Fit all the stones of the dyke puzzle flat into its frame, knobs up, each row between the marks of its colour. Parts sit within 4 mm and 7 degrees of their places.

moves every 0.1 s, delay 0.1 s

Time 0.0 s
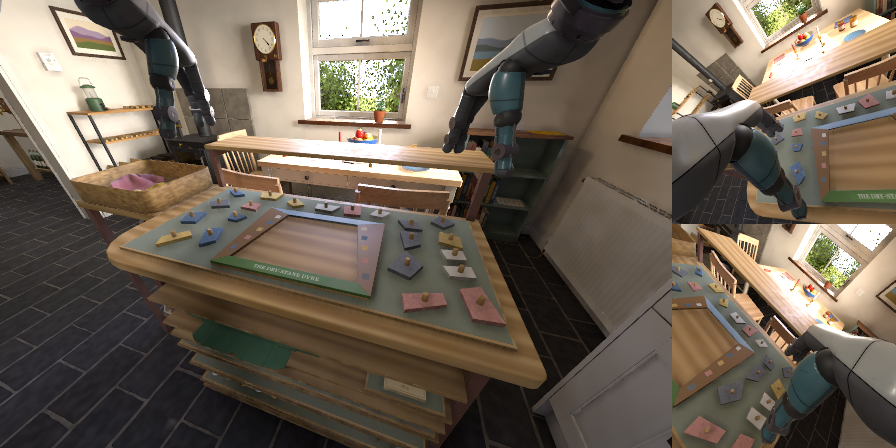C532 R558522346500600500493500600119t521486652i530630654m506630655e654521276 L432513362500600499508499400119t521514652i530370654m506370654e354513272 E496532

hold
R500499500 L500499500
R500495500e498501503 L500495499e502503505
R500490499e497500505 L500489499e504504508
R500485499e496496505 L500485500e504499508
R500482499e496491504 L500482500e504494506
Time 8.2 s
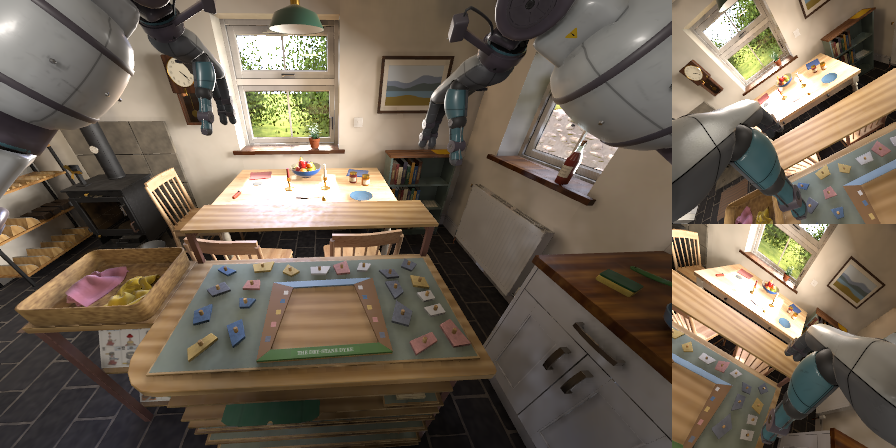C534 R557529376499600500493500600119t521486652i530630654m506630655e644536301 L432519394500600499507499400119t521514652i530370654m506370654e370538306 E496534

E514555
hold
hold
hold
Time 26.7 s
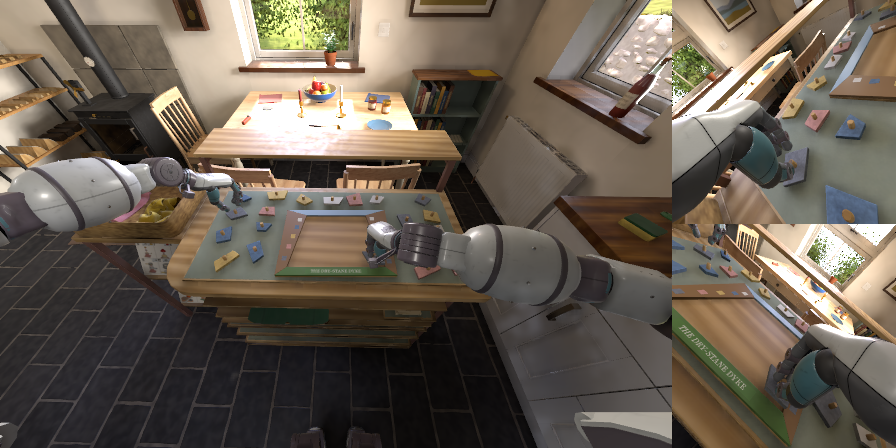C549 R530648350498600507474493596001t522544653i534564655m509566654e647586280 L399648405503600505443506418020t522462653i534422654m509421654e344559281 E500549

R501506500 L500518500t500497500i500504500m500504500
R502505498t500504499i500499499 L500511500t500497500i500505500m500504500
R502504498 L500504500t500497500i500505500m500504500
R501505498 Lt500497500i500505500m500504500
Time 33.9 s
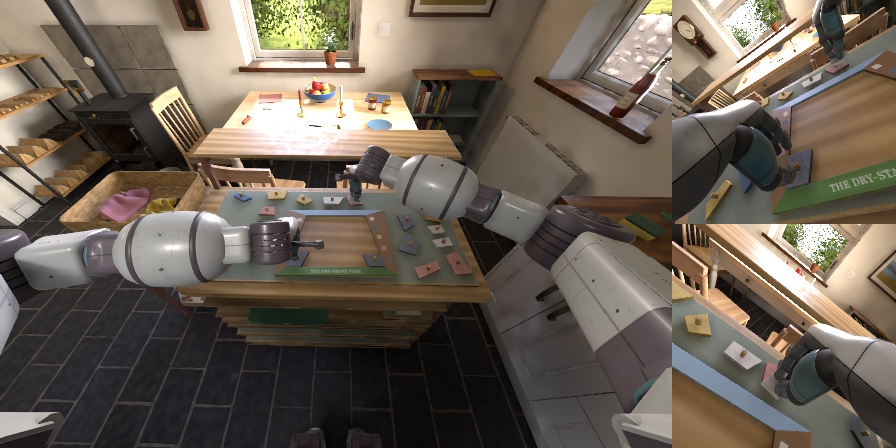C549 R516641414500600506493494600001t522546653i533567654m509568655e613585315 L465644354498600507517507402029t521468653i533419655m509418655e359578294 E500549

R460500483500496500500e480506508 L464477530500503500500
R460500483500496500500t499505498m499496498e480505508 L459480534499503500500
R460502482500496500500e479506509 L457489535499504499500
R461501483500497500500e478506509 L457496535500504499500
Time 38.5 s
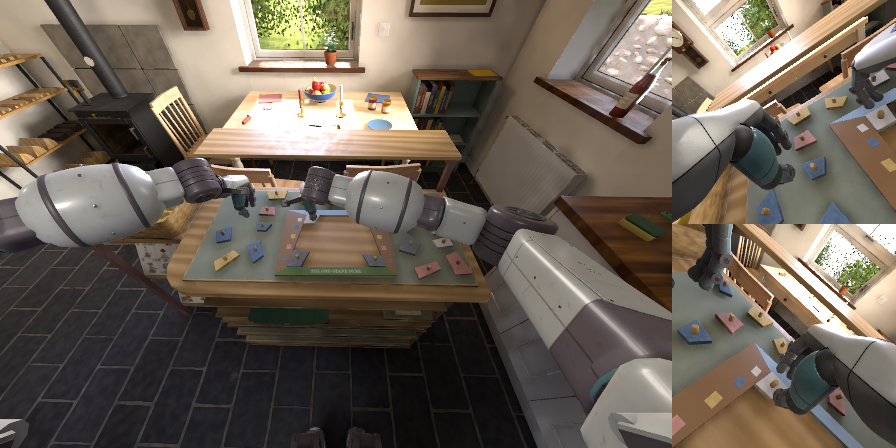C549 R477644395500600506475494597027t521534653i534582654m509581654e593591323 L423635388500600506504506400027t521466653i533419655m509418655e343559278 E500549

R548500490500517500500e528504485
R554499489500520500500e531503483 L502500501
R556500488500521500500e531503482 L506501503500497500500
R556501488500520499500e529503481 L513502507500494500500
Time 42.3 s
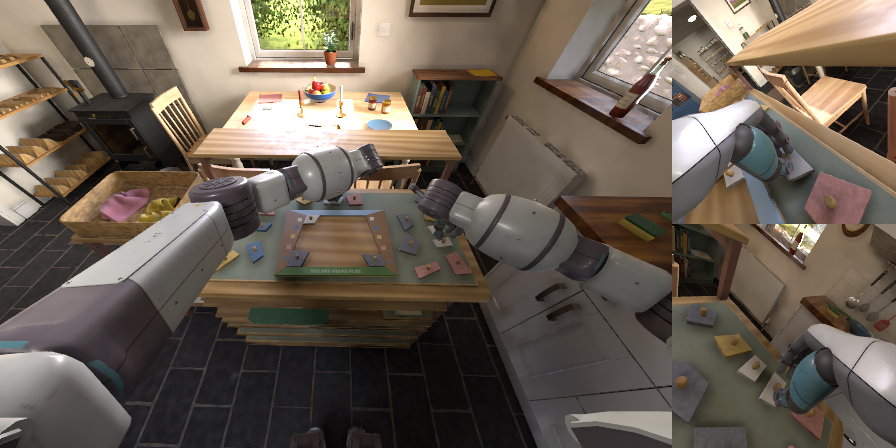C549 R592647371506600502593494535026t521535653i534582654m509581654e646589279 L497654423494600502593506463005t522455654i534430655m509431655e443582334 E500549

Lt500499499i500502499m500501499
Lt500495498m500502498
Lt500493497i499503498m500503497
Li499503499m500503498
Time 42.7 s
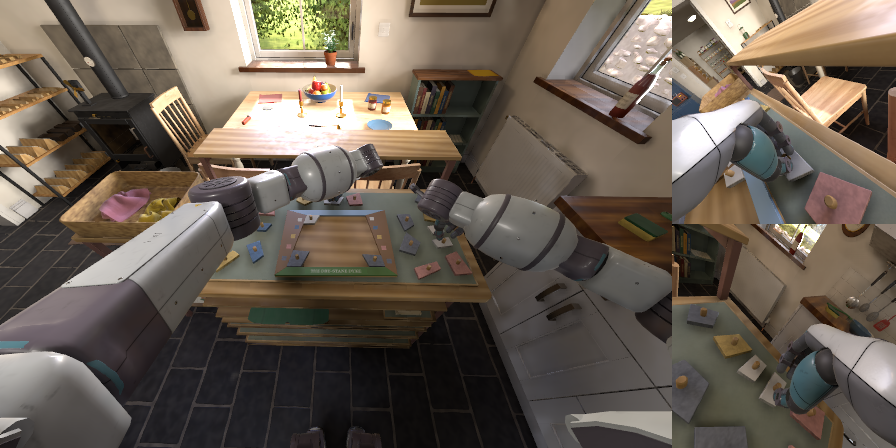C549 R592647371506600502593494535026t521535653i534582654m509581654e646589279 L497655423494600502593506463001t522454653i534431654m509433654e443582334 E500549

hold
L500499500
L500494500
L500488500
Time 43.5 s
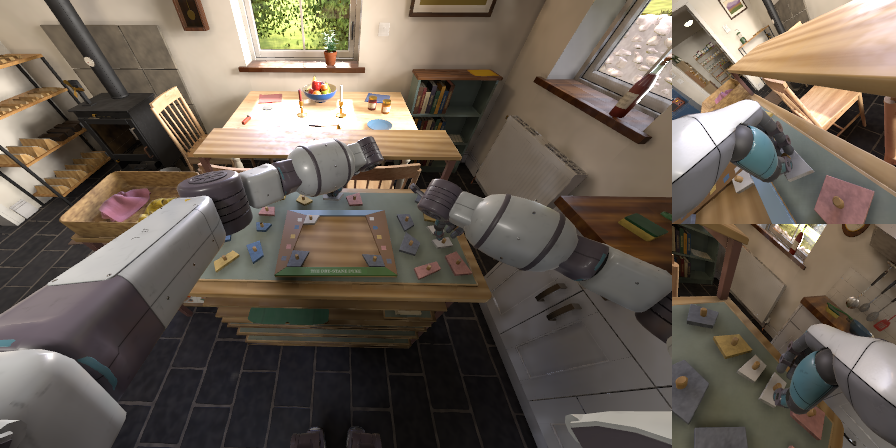C549 R592647371506600502593494535026t521535653i534582654m509581654e646589279 L497646423494600503590507457000t522453653i534431655m509434654e439579335 E500549

L498492491499524500500e462493497
L498497491499526500500e460494495
L498499491499528500500e459494494
L498500490499528499500e459494492
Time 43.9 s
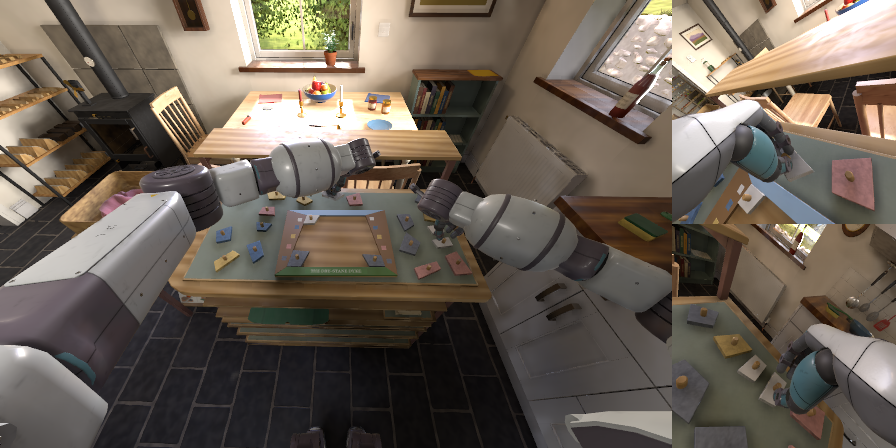C549 R592647371506600502593494535026t521535653i534582654m509581654e646589279 L496643420495600504570507429000t522453653i534431655m509434654e424575334 E500549

L497500490499528499500e460494490
L497500491500528499500e462493489
L498501491500529499500e464493489
L498501490499529499500e465493488
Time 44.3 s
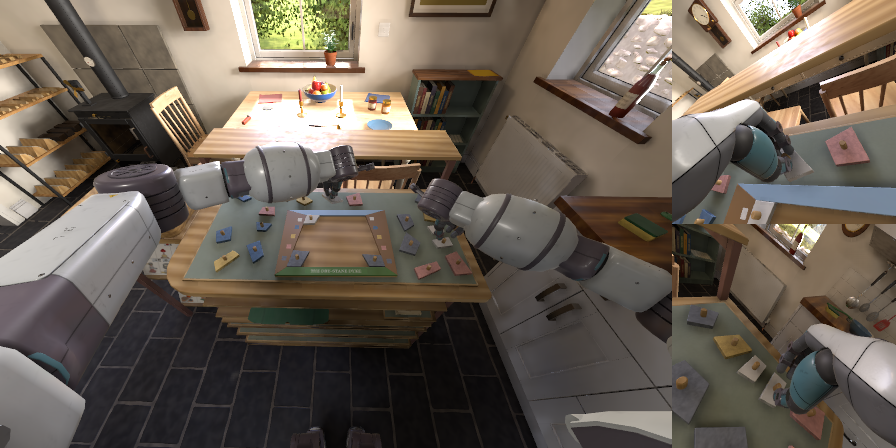C549 R592647371506600502593494535026t521535653i534582654m509581654e646589279 L495643416497600506536506407000t522453653i534431655m509434654e409572331 E500549

L498499491499528499500e467493488
L497499492500528499500e469492488
L497501491500529499500e471492488
L497500491499529499500e474491488
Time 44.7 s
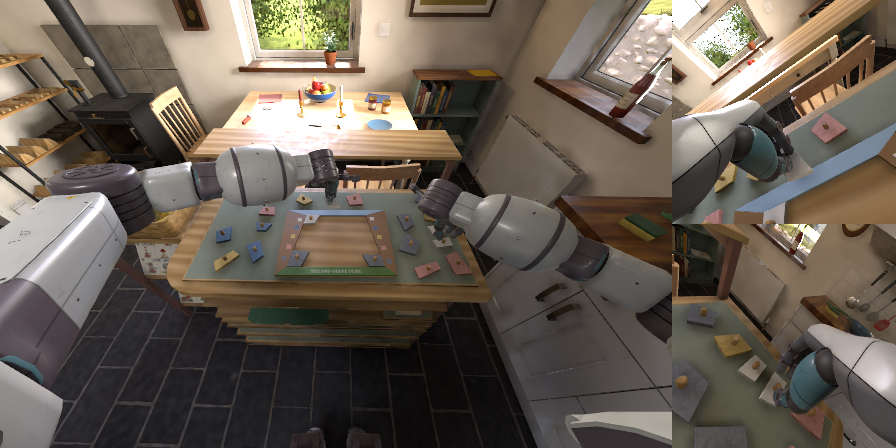C549 R592647370506600502593494535026t521535653i534582654m509581654e646589279 L495643412499600506496506400000t522453653i534431655m509434654e395569326 E500549

L498499492499528499500e478489490
L498500492499528499500e481488492
L497500492499528499500e484486494
L498499493499528498500e488485496
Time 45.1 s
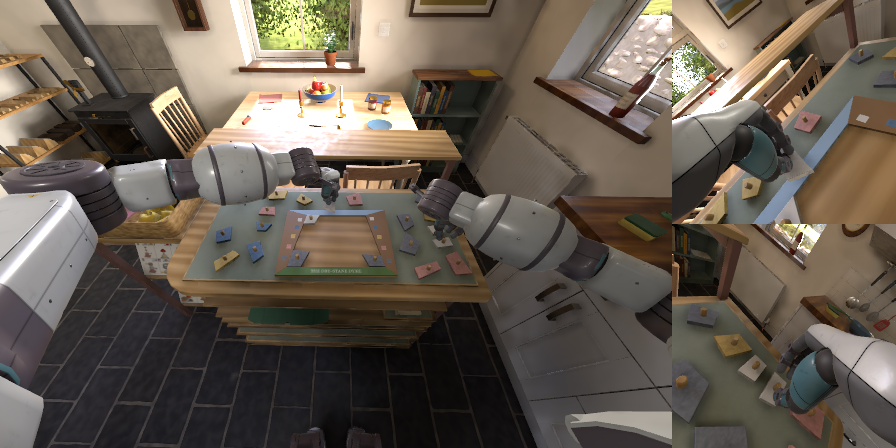C549 R592647371506600502593494535026t521535653i534582654m509581654e646589279 L494643408501600505456505410000t522453653i534431655m509434654e386565322 E500549

L497499493499528498500
L497500493499528499500
L497500494499527499500e499487502
L498499495499526499500e502494502
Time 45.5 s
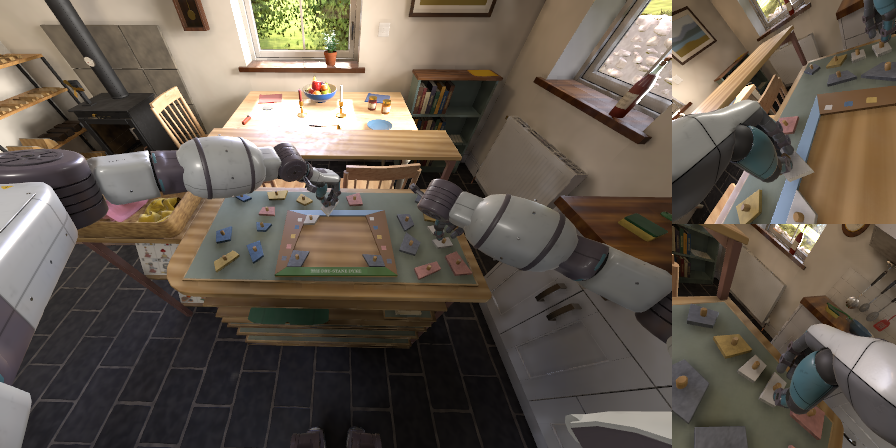C549 R592647371506600502593494535026t521535653i534582654m509581654e646589279 L493643405503600503424504435000t522453653i534431655m509434654e382559321 E500549

L498499495499526500500e503507501
L498500494499527500500e505517500
L498501493499528499500e508520501
L499499493499529499500e512518503
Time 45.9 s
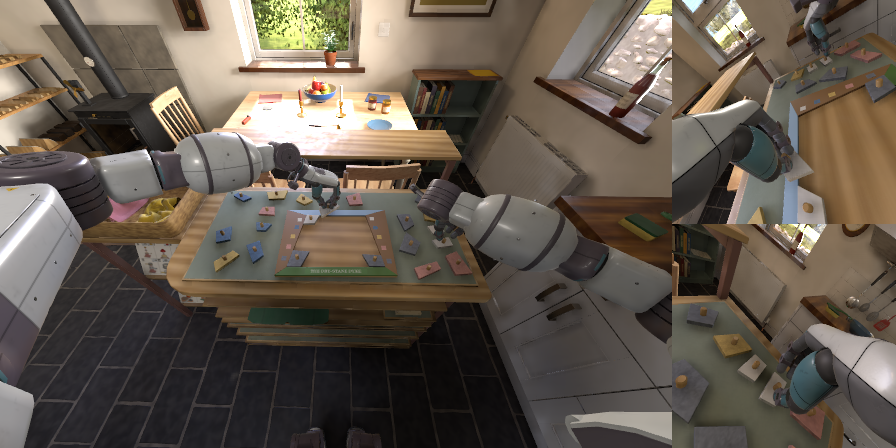C549 R592647370506600502593494535026t521535653i534582654m509581654e646589279 L492643402504600501405504468000t522453653i534431655m509434654e383560321 E500549

L499502493499529499500e516517506
L499505493499528500500e520515508
L499506494499526500500e521510509
L500503495499523500500
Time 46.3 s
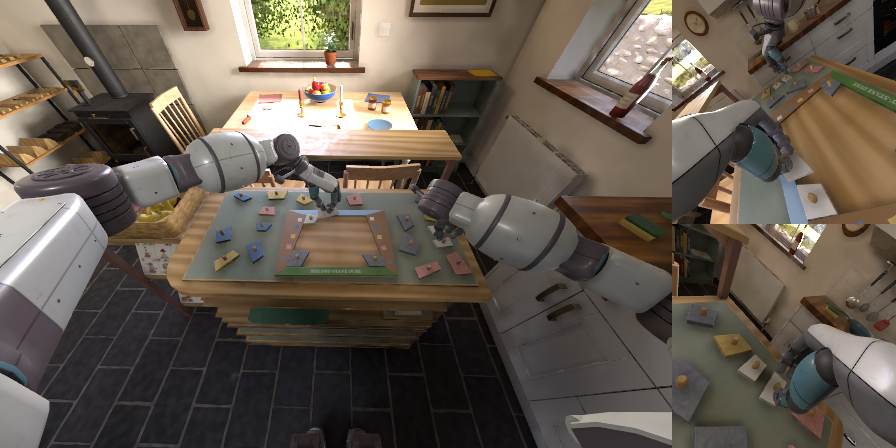C549 R592647370506600502593494535026t521535653i534582654m509581654e646589279 L491644398505600499401506509000t522453653i534431655m509434654e388567323 E500549

L499507495499517501500
L499508497499510501500
L500506499499505501500
L500504500
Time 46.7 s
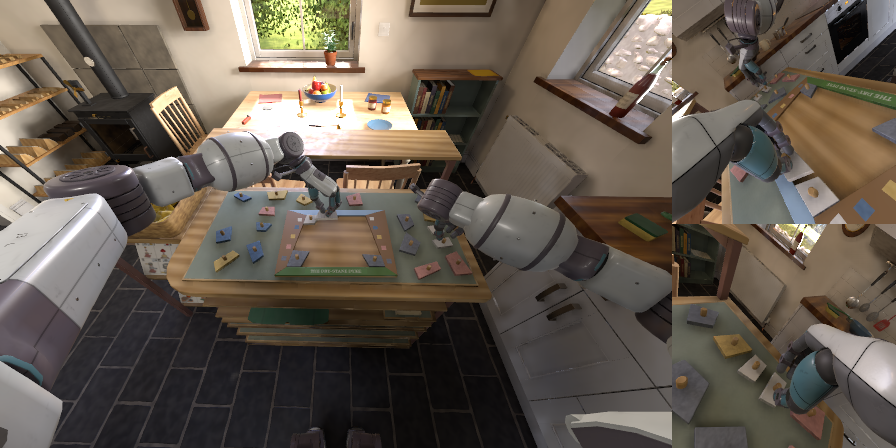C549 R592647371506600502593494535026t521535653i534582654m509581654e646589279 L491647396505600497405506530000t522453653i534431655m509434654e395570326 E500549

L500502500500501500500
hold
hold
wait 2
R502505499t500502500i500499500m500498500 L500504500500498500500
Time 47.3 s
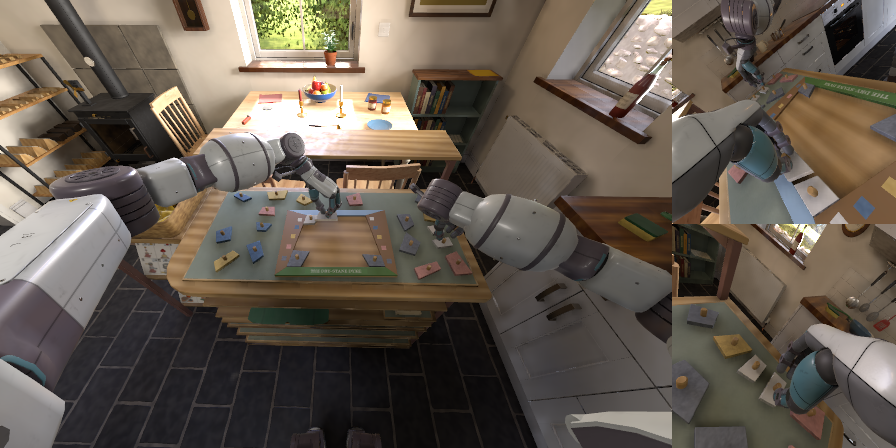C549 R592647371506600502593494535026t521535653i534582654m509581654e646589279 L491647396505600497405506531000t522453653i534431655m509434654e396570326 E500549

R503511498t500504500i500497500m500496500 L501507499500497500500
R503514498 L501509499
R501513499t500504500i500497500m500496500 L500509500
R500510500t500503500i500497500m500496500 L499507501
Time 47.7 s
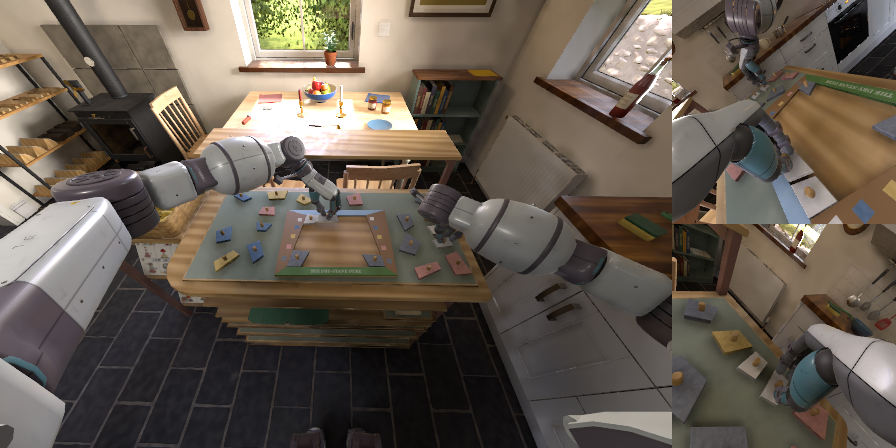C549 R593651370506600502593494535019t521538653i534579654m509578654e646590278 L491650396505600497404506529000t522453653i534431655m509434654e396572326 E500549

R500506500t500503500i500497500m500496500 L498506502
R500502501t500503500i500497500m500496500 L499504502
R500501500t500503500i500497500m500496500 L499504501
Rt500503500i500497500m500496500 L500503500
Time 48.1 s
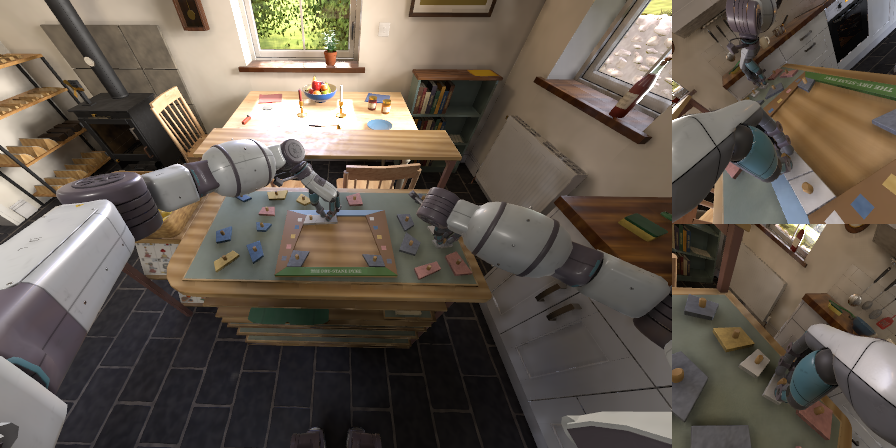C549 R593653370506600502593494535012t521542653i534575654m509573654e646591278 L491653397505600497404506529000t522453653i534431655m509434654e397573325 E500549

Rt500503500i500497500m500496500 L500502500
Rt500503500i500496500m500496500
Rt500504500m500496500
Ri500496500m500501500
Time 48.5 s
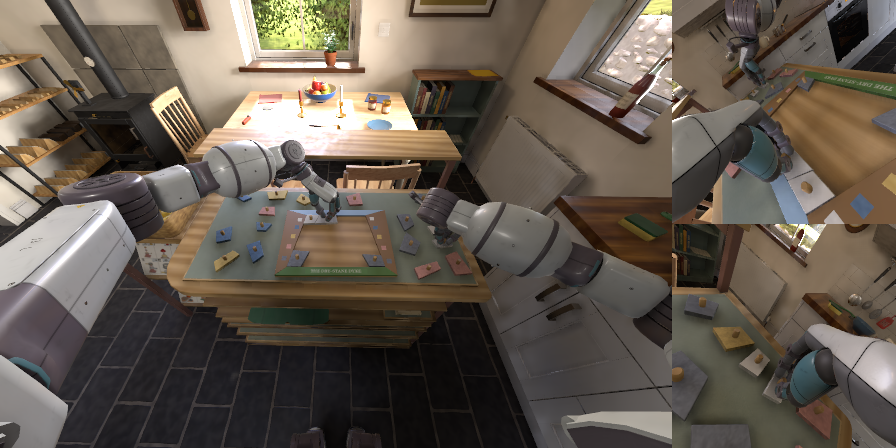C549 R593653370506600502593494535004t522545653i534571654m509568654e646591278 L491653397505600497404506529000t522453653i534431654m509434654e397574326 E500549

Rt500499500i500496500
R500500501t499500500i500501500m500499500
R500495501t500503499i499500500m500496499 Lt500499499i500499499m500498500
R500488500t500506499i499499500 L500502500t500507500i500493500m500491501
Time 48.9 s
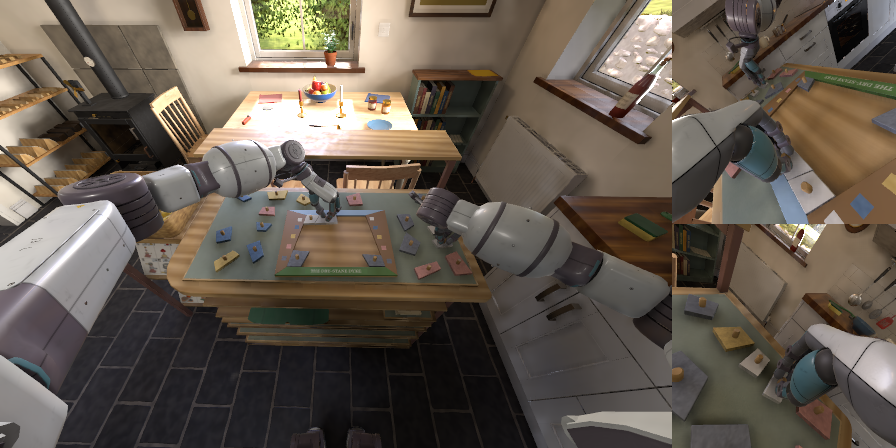C549 R593653370506600502593494535003t522545653i534570654m509569655e646591278 L491653397505600497404506529000t522453653i534431654m509434654e397574326 E500549

R498481501500497500500t500505499i499499500 Lt500512501i501489501m500487501
R494477502500493500500i500498499e505487502 Lt500513501i501489501m500486501
R488477505500487500500i500497499e506485502 L500501500t500513501i500493500m500492500
R484481507500481500500 L499500500t500510501
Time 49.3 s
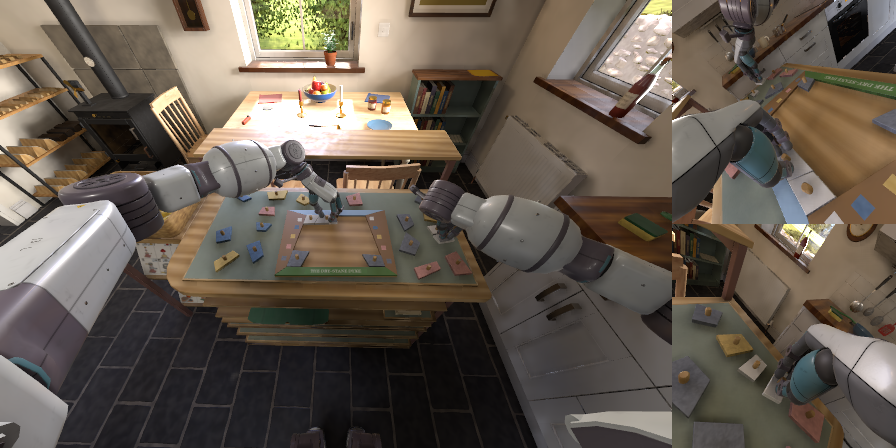C549 R592645371506600503591494541001t522547653i534570655m509567654e647588278 L491653397505600497404506529021t522461653i535420655m509420654e397574326 E500549

R479490508499476501500 L499494500t499507501
R477496509499472501500 L499487500500499500500t500506501e495490501
R476499509500471501500t500505498m500497499 L496480502t500500501
R476500509501471501500t500506498i499497499 L491478503501498500500t500496500
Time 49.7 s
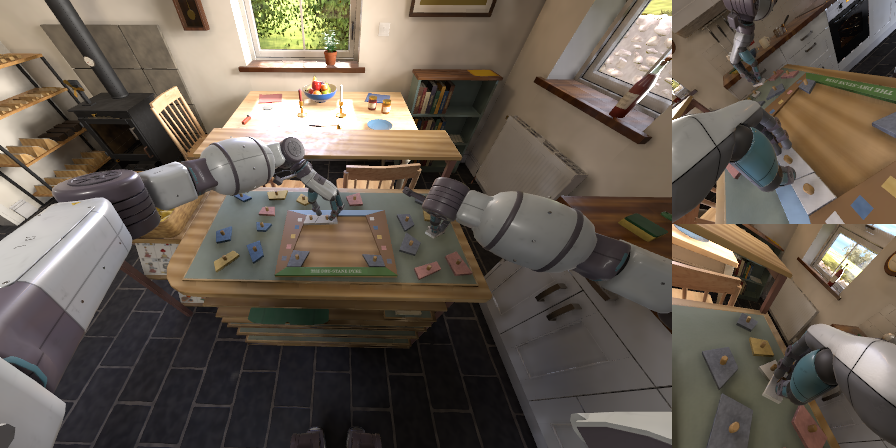C549 R583641374505600504570494571001t522547653i534570655m509567654e650584278 L491649397505600497404505528031t521470654i534418654m509418654e396572325 E500549

R476501508501470501500e508490493 L482486506501496500500
R476501509500470501500e508489494 L473495509500495500500
R476501509500470502500e507491495 L465500512500493500500
R475501510500471502500e505493497 L462501514501492500500
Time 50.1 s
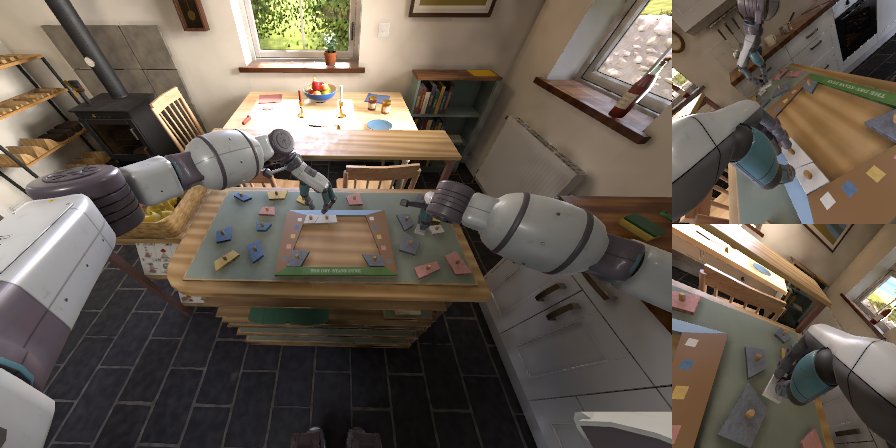C549 R572641378503600506535494594000t522547653i534570655m509566654e652580276 L482645400505600498403505523027t521466654i534418654m509418654e391569324 E500549

R476501510500471502500e504493499 L460501515501492500500
R476499510501470502500e502492501 L460498515501492499500
R477501509501470502500 L460500514501492500500
R477502509500471501500 L460501514501492500500
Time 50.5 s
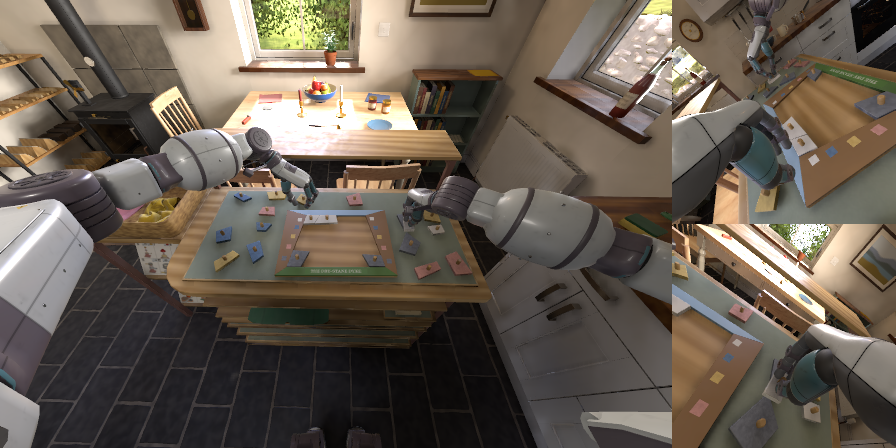C549 R562641382499600507493493600000t522547653i534570655m509566654e653577276 L465645406506600500401506511027t521466654i534418654m509418654e383568319 E500549

R476501510500471501500 L459500515501492500500e486497491
R476500511500470502500 L460501514501492500500e487496491
R476500510500470502500 L460500515501492500500e488497492
R475500510500470501500 L461500514501492500500e489499492
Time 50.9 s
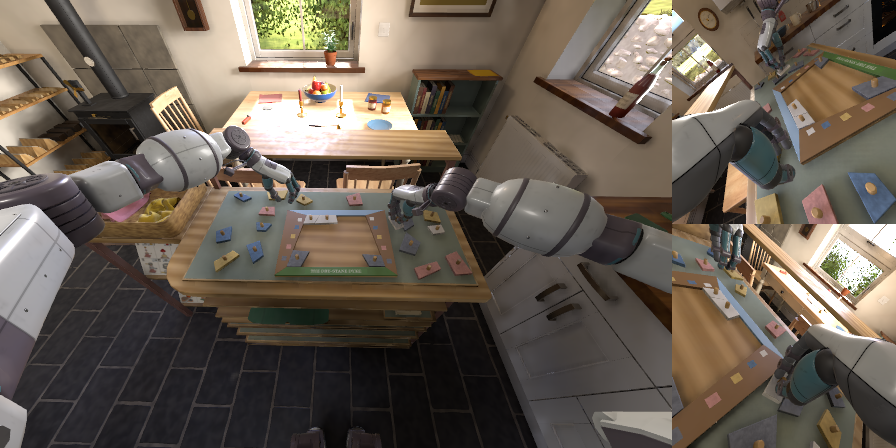C549 R552641386496600506452493588000t522547653i534570655m509566654e651575281 L448645412505600502400505499027t521466654i534418654m509418654e377567315 E500549

R475502510500471501500 L459501514501492500500e490500492
R475500511500471501500 L459499515502492500500e492499493
R476499511500471501500 L460500515502492500500e494499494
R475501510500470501500 L460502514501492500500e495500496
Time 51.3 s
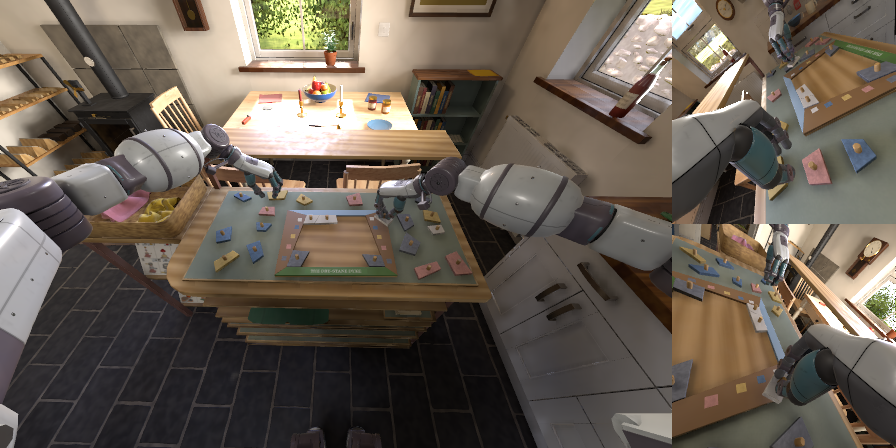C549 R541641390494600505421492560000t522547653i534570655m509566654e646573290 L432644418506600504401506488027t521466654i534418654m509418654e373567313 E500549

R476501510500470501500 L460501514501492500500e496500497
R475500510500470501500 L460499515501491500500e497500498
R475498510501471501500 L460498516502491500500e499499499
R475501509501471500500 L460502514501492500500e501501501
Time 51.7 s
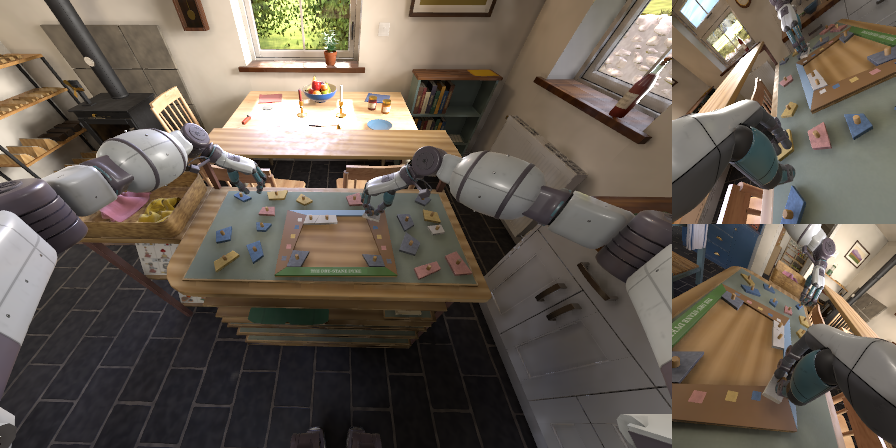C549 R531641394491600503403490522000t522547653i534570655m509566654e635576302 L415644424506600506403507476027t521466654i534418654m509418654e371567311 E500549

R478505509500473499500 L464505513501493500500e503502503
R481508509500477499500 L469506512501494500500
R487508507500485500500 L479507509501496500500
R493510503500491500500 L487508504501497500500
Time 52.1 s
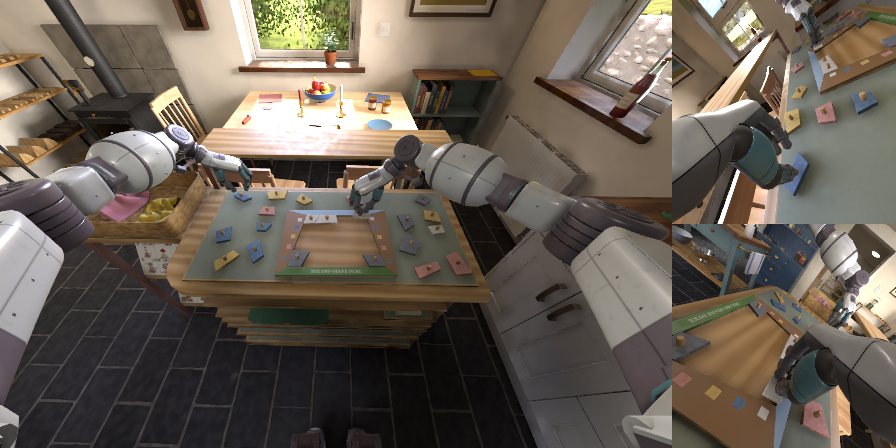C549 R522643397490600500401491486000t522547653i534570655m509566654e620580313 L400646429506600507406508467027t521466654i534418654m509418654e373568312 E500549

R498507500500496499500 L495506501
R499503499501498499500 L498502500
L500500500
R500502500500500500500
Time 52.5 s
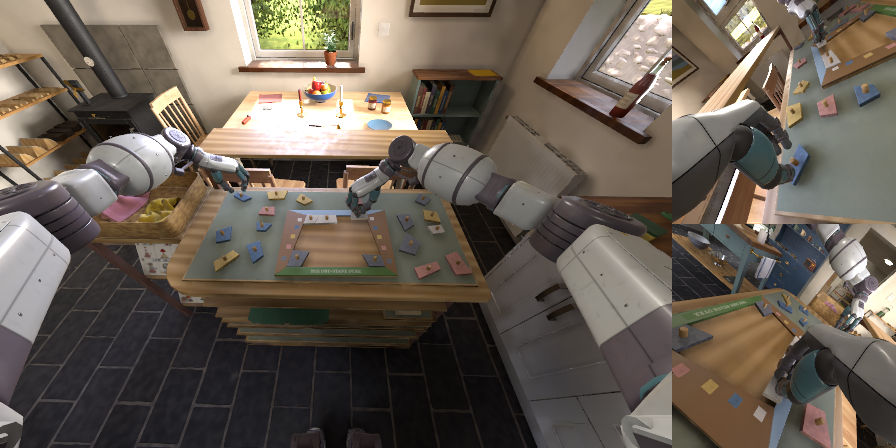C549 R521645397491600501402491480000t522547653i534570655m509566654e615581316 L398648430506599508407509465027t521466654i534418654m509418654e374569313 E500549

R500501501
hold
hold
hold
R499502499 L501505499t500497499i500501500m500501500
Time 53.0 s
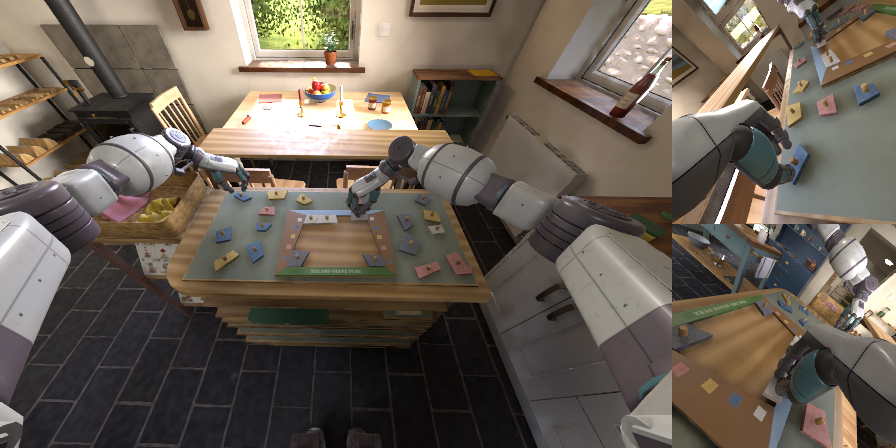C549 R521646397491600500402491480000t522547653i534570655m509566654e614581316 L398649430506599508407508465027t521466654i534418654m509418654e375569313 E500549

R499505499500501499500 L502510498t500494499i500505500m500505500
R499509499 L502514498t500495500
R500509500 L501512500i500505500m500505500
R501507502 L500508501t500497500i500505500m500505500
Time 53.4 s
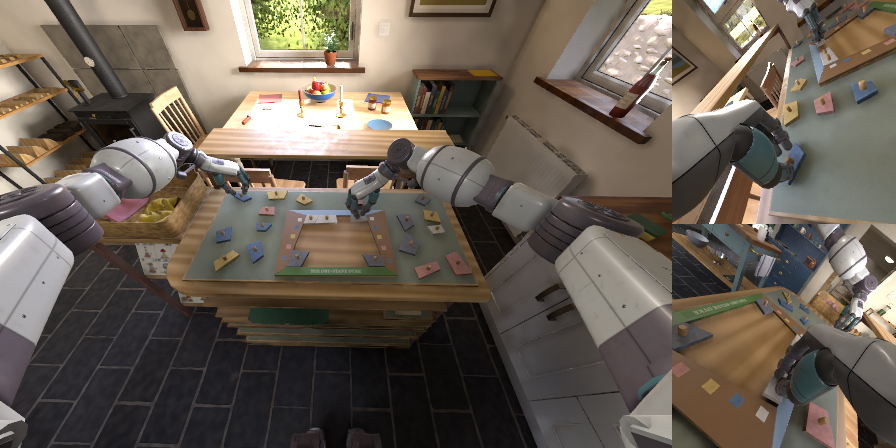C549 R521648397492600500402492481000t522547653i534570655m509566654e614582316 L399652429506600508407508465019t521461653i534422655m509422654e375571313 E500549

R502505502 L500505500t500496500i500505500m500505500
R501504501 Lt500495500i500505500m500505500
R500505500 L500502499t500496500i500505500m500505500
L499501500t500496500i500505500m500505500
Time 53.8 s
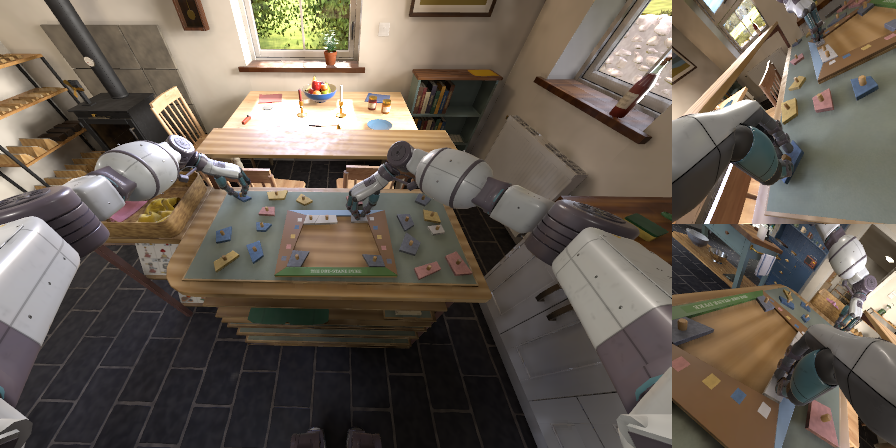C549 R521650398492600500402492481000t522547653i534570655m509566654e613583316 L399654430506599508407508465009t522458653i534428655m509428654e376572313 E500549

R500502500 Lt500495500i500505500m500505500
Lt500498500i500505500m500501500
Lt500497499i499501499m500501499
Lt500494497i499502498m499502498
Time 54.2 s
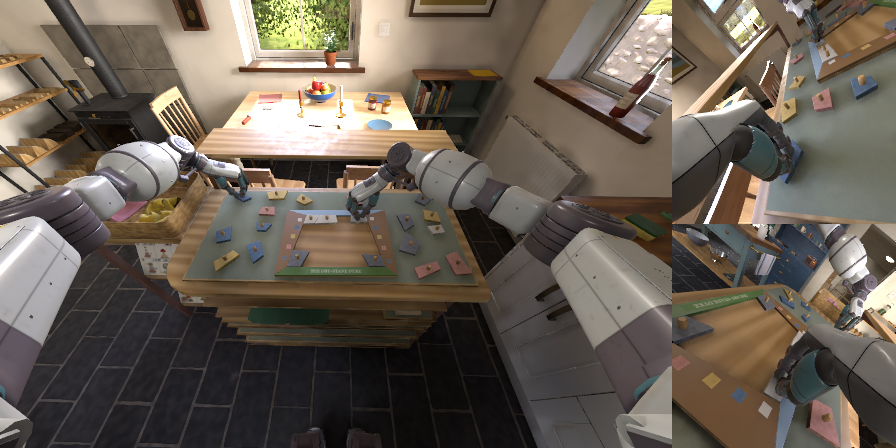C549 R521651398492600500402492481000t522547653i534569655m509566654e613584316 L398655430506599508407508465002t522455654i534433655m509432655e376573313 E500549

Lt500495498i499500499
Rt499504499m500499500 L500499500i499502500m500503499
R500502500t500501500i500499500 L500494500i499503500
Rt500499500i500501500m500501500 L501488500
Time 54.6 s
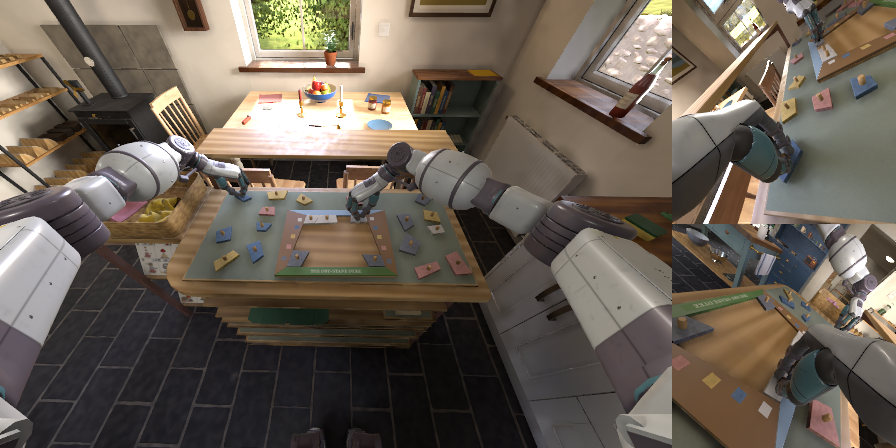C549 R521651398492600500402492481000t522547653i534569655m509566654e613584316 L399655429506599508407508465001t522453653i534432655m509432654e376573313 E500549

L504481498500499500500
Rt500499500i500501500m500501500 L510478494500498500500e481485489
Rt500498500i500501500m500502500 L519478489500496500500
R500500500t500496500i500503500m500504500 L527482484500495500500
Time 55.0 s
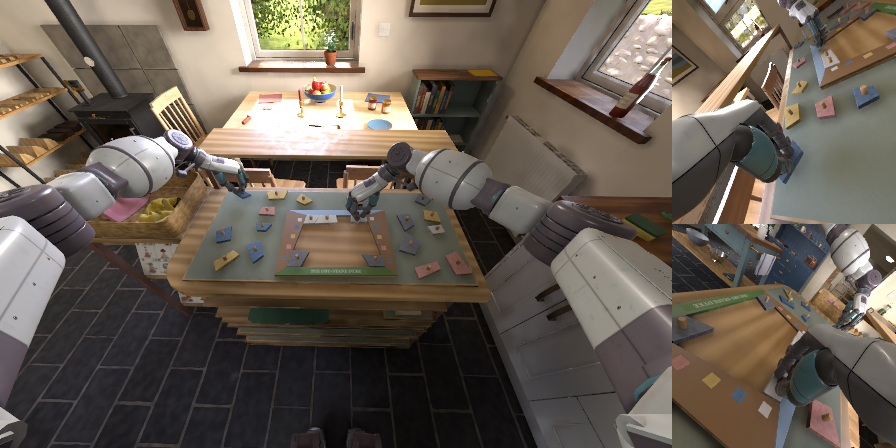C549 R521651398492600500402492481002t522547653i534571655m509567654e613584316 L400648429505600508407508464001t521454653i534433655m509433654e371569310 E500549

R500494500t499491500i500507500m500511500 L535491479500494499500t500495499m500503499
R501486500t499486501i500510500m500516500 L540496477500492499500t501494499i499503499e478491480
R506479499500502500500t500490500m500512500 L542499476500492499500e482489484
R513478498500505500500t500496500i500504500m500505500 L542499476500492499500e486489488
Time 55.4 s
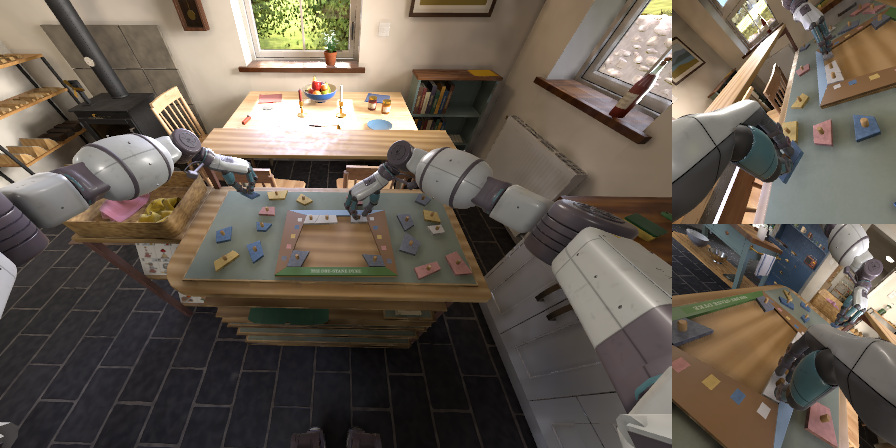C549 R521649398492600500402492481018t521539653i534577655m509577654e614583316 L414644421504600509411507455000t521454653i534433655m509433654e361564302 E500549

R527487495500511500500m500499500 L542502475500492499500e489491491
R538495493500515501500 L543500476500492499500e492489494
R549499491499520501500 L543499476500492499500
R555500490499522500500e546490461 L542499476500492499500
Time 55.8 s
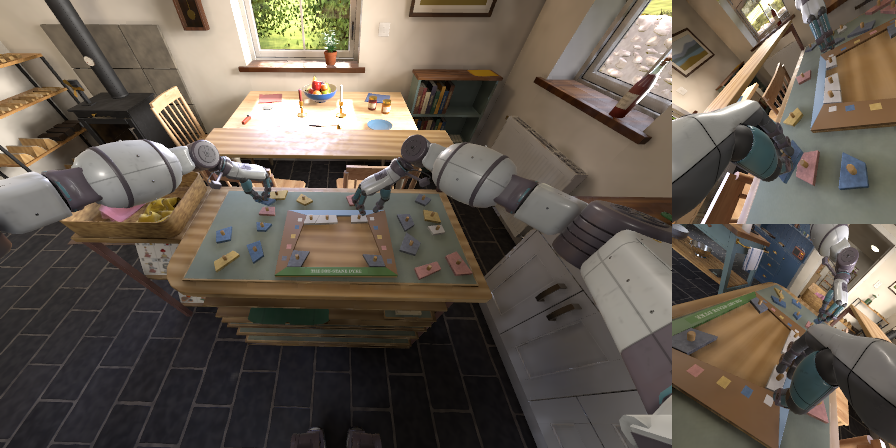C549 R531643396492600501400492495026t521534653i534581655m509581654e625579309 L431643411503600509417507445000t522453653i533433655m509433654e357559298 E500549

R557500489499523500500e546486459 L542500475500492499500
R556500489500523500500e542486458 L542500476500492499500
R557501489500524500500e538487457 L542500476499493499500
R557500490500524499500e534485458 L541500476499493500500
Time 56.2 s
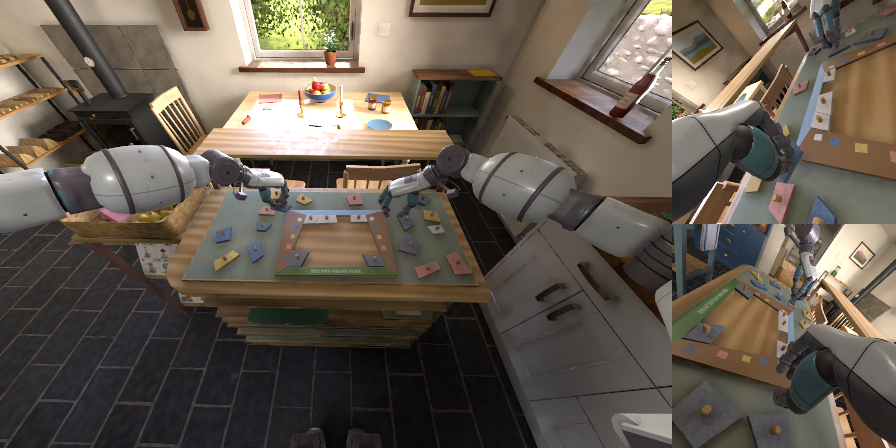C549 R554642392493600502404492527026t521534653i534581655m509581654e643574293 L449643401502599510424508435000t522453653i533433655m509433654e356554299 E500549

R557500489499523499500e531484459 L541500476500492500500
R555501489500522500500e527484461 L541501477500492500500
R551502491500521500500e522485465 L537504479500492500500
R544504493500518499500e516488472 L532506483501494500500
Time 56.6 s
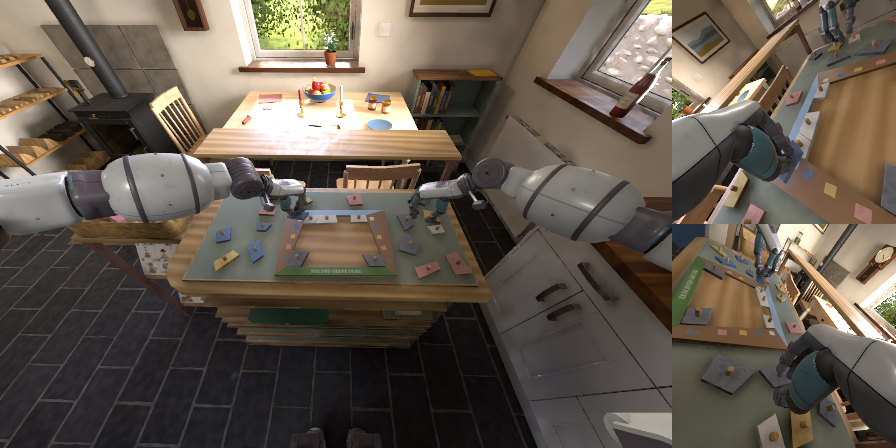C549 R578643388494600504419493558026t521535653i534581655m509581654e656568275 L466643392501599510432508427000t522453653i533433655m509433654e359557301 E500549

R530509494500512499500e510493481 L522510488500496500500
R518512496500507499500 L513511493500497500500
R508508500500504500500 L506507497
R503504500 Lt500496499i500503499
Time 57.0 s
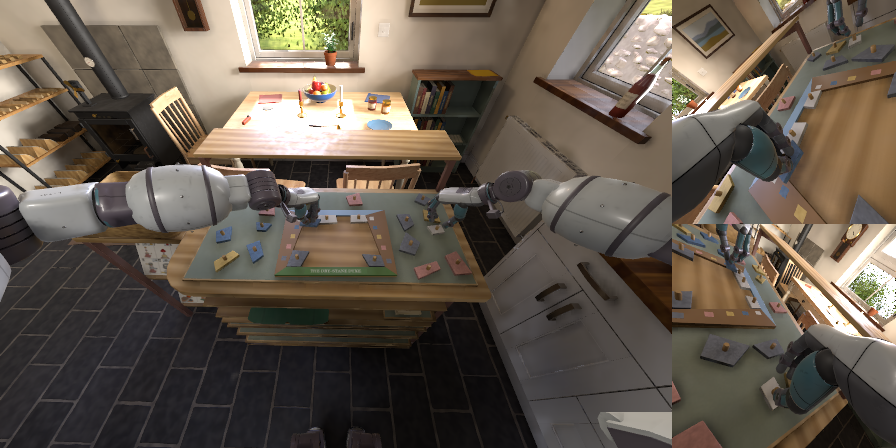C549 R592646386495600505431494573026t521534653i534581655m509581654e661565267 L476646386500599511437508422000t522453653i533433655m509433654e363563304 E500549

hold
L500500500
hold
R500501500
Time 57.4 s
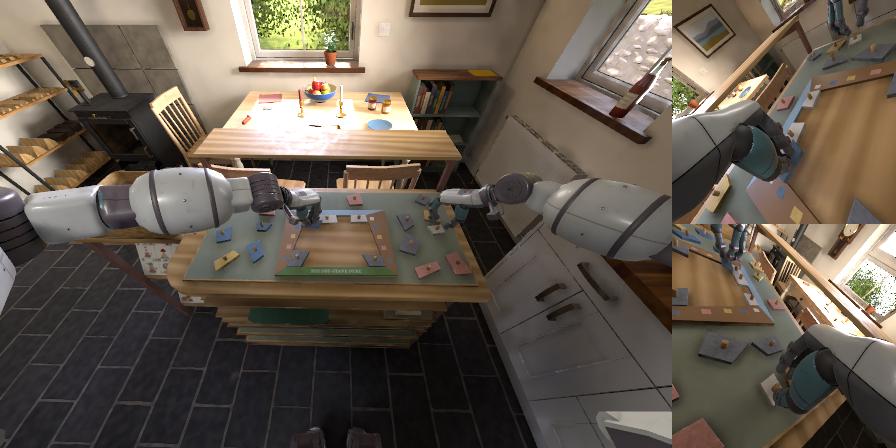C549 R593646386495600505433493574026t521534653i534581655m509581654e661565266 L477647386500599511438508422000t522454653i534433655m509433654e363564304 E500549

hold
hold
Lt500495498
hold
R500501500t500501500i500498500m500499500
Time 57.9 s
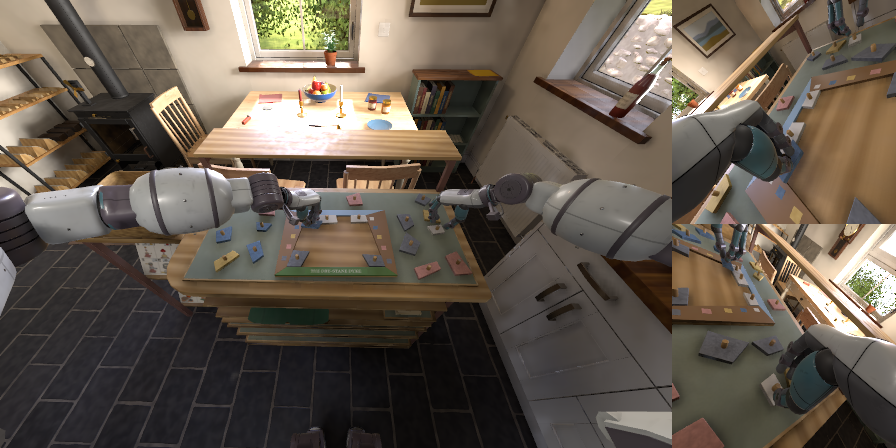C549 R593647386495600505432494573026t521534653i534581655m509581654e661565266 L477647386500599511438508422000t522454653i534433655m509433654e363564304 E500549

R500505500t500504500i500494500m500496500 L499503500499498499500
R500510500 L499506500499496498500
R500513500t500504500i500494500m500496500 L499509500t500494499
R500512500t500504500i500494499m500496500 L500509500
